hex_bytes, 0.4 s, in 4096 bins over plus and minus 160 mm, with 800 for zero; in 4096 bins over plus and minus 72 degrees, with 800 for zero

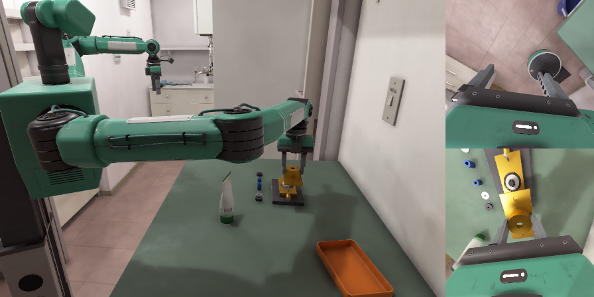R 235 406 851, 1 100 -1, 99 -1 -14, 48. L -342 227 1434, 0 100 0, 38 0 -92, 110. Base. Camera 1546, 0 36 93, 100 1 0

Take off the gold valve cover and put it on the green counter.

438838837800800800A7F800800800800800800000800800800
